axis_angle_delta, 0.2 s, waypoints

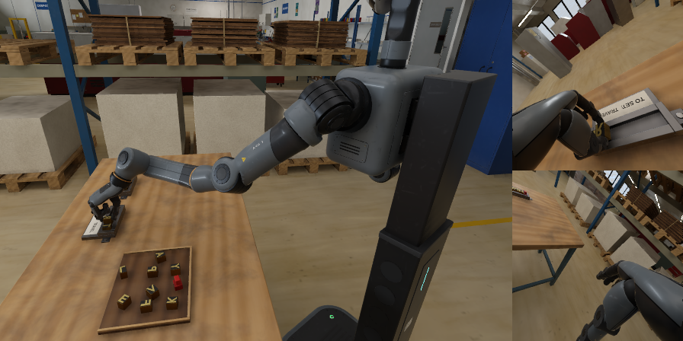R 431 -259 1064, 0 0 -100, 100 0 0, 96, tips 17 -13 122, 29 106 123, 6 107 125, -18 107 121. L 600 610 872, 1 0 -100, -25 -97 0, 9, tips 16 -28 123, 25 -63 125, 6 -45 64, -13 -42 57. Base. Camera -327 781 1445, 68 -60 -43, -65 -76 2

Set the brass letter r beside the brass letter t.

right position: 0.0 0.0 -0.1; thumb: 0.0 0.0 0.0
left position: 0.0 0.0 -0.6; rotation: 0.07 -0.24 -0.97 0.3; gripper: 0.0; thumb: 0.3 -1.5 -0.4; index: -0.1 1.5 -0.5; middle: 0.0 0.0 0.0; ring: 0.0 0.0 0.0
base: 0.0 0.0 0.0
